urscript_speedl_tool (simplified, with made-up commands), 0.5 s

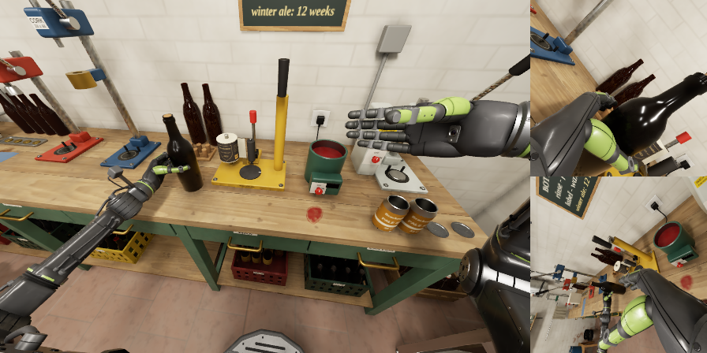R 154 106 248, -100 4 7, 8 41 91, 96, tips 15 -12 123, 21 106 124, 4 106 125, -13 107 122, -28 104 102. L -303 378 518, 80 -1 60, 60 0 -80, 96, tips 15 10 123, 21 -108 122, 4 -111 123, -13 -113 118, -28 -110 98. Camera 513, 0 66 75, 100 0 0

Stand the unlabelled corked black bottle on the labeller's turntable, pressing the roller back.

right: speedl(in_tool([0.000, -0.001, -0.001, 0.00, 0.00, 0.00]), a=5)
right: rq_move(0)
right: set_thumb([0.000, 0.000, 0.000])
right: set_index([0.000, 0.000, 0.000])
right: set_middle([0.000, 0.000, 0.000])
right: set_ring([0.000, 0.000, 0.000])
right: set_little([0.000, 0.000, 0.000])
left: speedl(in_tool([0.000, -0.002, 0.022, 0.00, 0.00, 0.00]), a=5)
left: rq_move(0)
left: set_thumb([0.000, 0.015, -0.005])
left: set_index([0.000, -0.010, -0.002])
left: set_middle([0.000, -0.006, -0.002])
left: set_ring([0.000, 0.000, 0.000])
left: set_little([0.000, 0.000, 0.000])
